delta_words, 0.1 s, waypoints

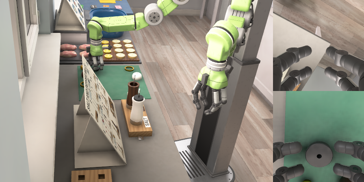R -163 872 1674, 1 100 0, 35 0 -94, 42, tips 19 -29 130, 18 29 130, -18 29 130, -18 -29 130. L 283 599 926, 0 100 0, 60 0 -80, 21, tips 18 18 147, 18 -18 147, -18 -18 146, -18 18 147. Base. Camera 887, 4 51 86, 100 -8 0

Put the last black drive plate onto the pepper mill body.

R down 8 tipaway 0t500501499i500500499m500499500r500500500 L near 1 open 1t500501500i500500499m500501500r500500500 B500500500
